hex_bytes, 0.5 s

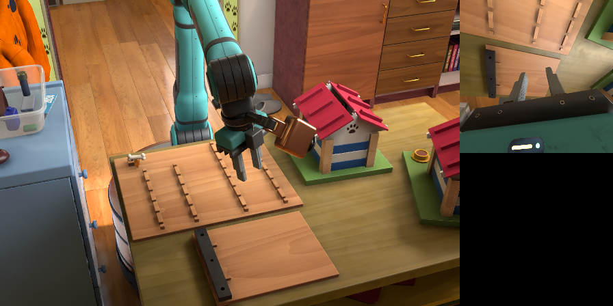R 37 680 941, 16 99 5, 70 -15 70, 38. Camera 839, 0 56 83, 100 1 0

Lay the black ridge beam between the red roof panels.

7122CDA4295E885C23A72
